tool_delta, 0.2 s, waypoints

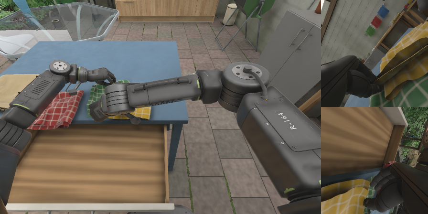R -198 411 328, -13 62 77, -84 35 -42, 26, tips 13 20 105, 17 58 106, 3 59 105, -11 59 102, -23 60 91. L -214 433 493, 46 85 26, -86 50 -12, 0, tips 12 -34 105, 16 -42 105, 2 -38 105, -11 -39 103, -24 -40 92. Base. Head 0 50. Camera 1270, 0 77 64, 100 0 0

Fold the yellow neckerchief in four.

R500501495500500500499t500500500i500500500m500501499r501500501l500500500 L500500500t503483493i500510496m501504498r500499500l500500500 B500500500 E499500
